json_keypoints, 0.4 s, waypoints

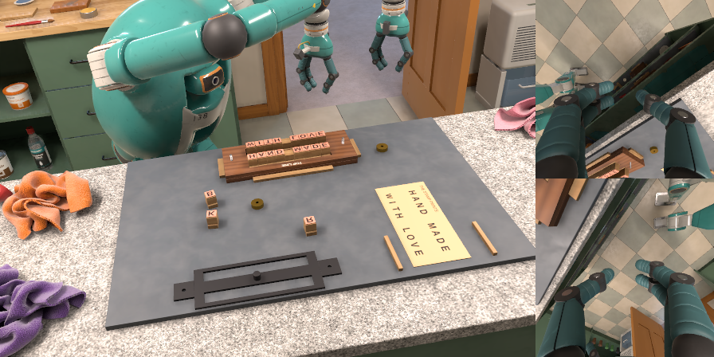R 415 146 956, 1 -1 -100, -100 6 -1, 29, tips 0 -24 146, 12 23 147, -12 23 147. L 534 327 965, 1 0 -100, 100 -2 1, 30, tips 0 24 146, 12 -23 147, -12 -23 147. Base. Camera 1116 -920 1605, -52 61 -60, 80 60 -9
{"right": {"points": [414.0, 146.1, 1075.7, 439.3, 144.2, 955.8, 390.2, 146.9, 955.5], "thumb": [0.0, -23.6, 145.6], "index": [11.5, 22.7, 147.0], "middle": [-11.5, 22.8, 146.6]}, "left": {"points": [533.2, 327.6, 1084.5, 559.4, 326.9, 964.7, 509.1, 327.8, 964.3], "thumb": [0.0, 24.3, 145.6], "index": [11.5, -23.2, 146.7], "middle": [-11.5, -23.1, 146.8]}, "base": [0.0, 0.0, 0.000]}

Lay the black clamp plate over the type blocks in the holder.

{"right": {"points": [451.2, 55.1, 1075.9, 472.3, 44.4, 956.1, 431.5, 64.2, 955.7], "thumb": [0.0, -22.2, 146.2], "index": [11.5, 19.8, 146.2], "middle": [-11.5, 20.3, 146.1]}, "left": {"points": [533.4, 327.3, 1084.5, 559.9, 326.6, 964.7, 509.0, 327.5, 964.3], "thumb": [0.0, 24.0, 145.5], "index": [11.5, -22.5, 146.7], "middle": [-11.5, -22.4, 146.8]}, "base": [0.0, -0.2, 0.000]}
